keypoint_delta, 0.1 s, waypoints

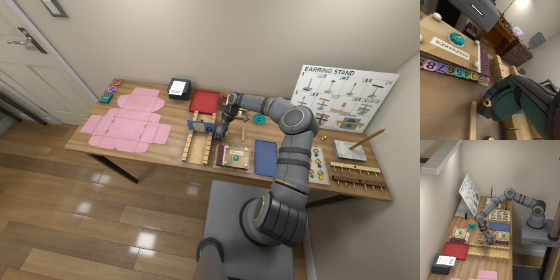R 59 696 422, 0 100 0, -70 1 -71, 14, tips 13 24 104, 18 52 105, 3 51 105. Base. Head 9 60. Camera 708, 0 86 50, 100 0 0

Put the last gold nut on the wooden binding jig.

R501501500490501490509501509t500504499i500498499m500499500 B500501500 E499500
